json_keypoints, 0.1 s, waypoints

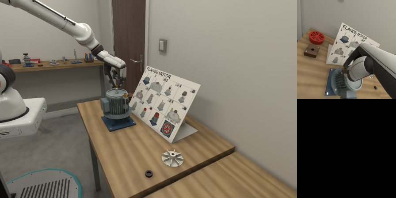R 585 7 196, 2 0 -100, 99 -14 1, 1, tips 22 50 177, 24 81 178, 10 63 99, -13 58 89, -31 58 80. Base. Camera 459 -889 512, 30 86 -41, 95 -32 3
{"arm": {"points": [583.0, 6.7, 316.0, 574.5, 8.4, 195.8, 595.1, 5.4, 196.1], "thumb": [21.8, 49.9, 176.9], "index": [24.5, 81.0, 177.9], "middle": [9.7, 62.9, 98.7], "ring": [-13.5, 58.3, 88.7], "little": [-30.7, 57.7, 79.7]}, "base": [0.0, 0.0, 0.000]}

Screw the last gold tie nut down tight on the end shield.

{"arm": {"points": [582.9, 4.5, 316.8, 574.1, 5.9, 196.7, 593.9, 3.0, 196.9], "thumb": [24.6, 61.9, 173.3], "index": [23.9, 70.5, 175.0], "middle": [9.7, 62.8, 97.8], "ring": [-13.6, 58.3, 87.9], "little": [-30.3, 57.7, 79.7]}, "base": [-0.1, 0.2, 0.000]}
